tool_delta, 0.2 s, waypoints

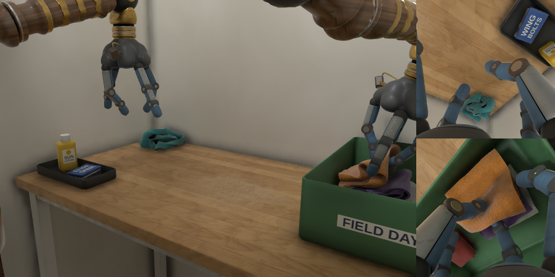R 387 232 744, -23 96 15, 79 28 -55, 7, tips 0 -10 179, 73 0 179, 0 16 181, -91 0 179. L -212 151 924, 1 100 0, -72 0 -69, 47, tips 0 12 179, 129 0 171, 0 -55 179, -116 0 177. Base. Camera 339, 0 25 97, 100 0 0

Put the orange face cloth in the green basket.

R500540507504500500493t500505498i500500500m499493496r500500500 L500500500500500499499i500500500m500501500r500500500 B500500500
